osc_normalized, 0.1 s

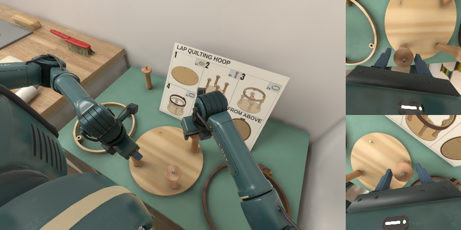R 435 -181 128, 16 16 -97, 71 -70 1, 63. L 281 -26 127, 21 -6 -98, -27 -96 0, 63. Base. Camera 121 -280 658, 52 31 -80, 50 -86 -1

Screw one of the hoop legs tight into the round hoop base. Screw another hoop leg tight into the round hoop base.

[-0.001, -0.001, -0.002, -0.087, 0.034, 0.303, -0.15, -0.004, -0.001, 0.003, 0.006, 0.087, 0.224, -0.15, 0.000, 0.000, 0.000]
